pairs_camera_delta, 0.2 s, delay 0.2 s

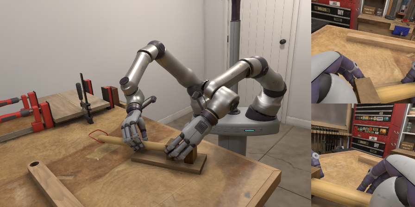R -48 156 879, 39 90 -20, -46 -1 -89, 22, tips 16 32 136, 24 72 137, 6 70 136, -13 67 133. L 61 155 826, -56 63 53, 41 -34 84, 47, tips 17 -21 137, 25 -84 138, 5 -84 138, -15 -81 134. Camera 488, -8 -94 -34

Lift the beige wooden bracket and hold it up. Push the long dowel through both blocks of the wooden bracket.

R: position x=+2 y=+2 z=+0 grip=+2 thumb thumb_x=+0 thumb_y=-1 thumb_z=+0 index index_x=+0 index_y=+1 index_z=+0 middle middle_x=+0 middle_y=+2 middle_z=+0 ring ring_x=+0 ring_y=+2 ring_z=+0 | L: position x=+0 y=+3 z=+1 rotation rx=+0.2 ry=+0.0 rz=-0.2 grip=+2 thumb thumb_x=+0 thumb_y=+1 thumb_z=+0 index index_x=+0 index_y=-2 index_z=+0 middle middle_x=+0 middle_y=-2 middle_z=+0 ring ring_x=+0 ring_y=-1 ring_z=+0
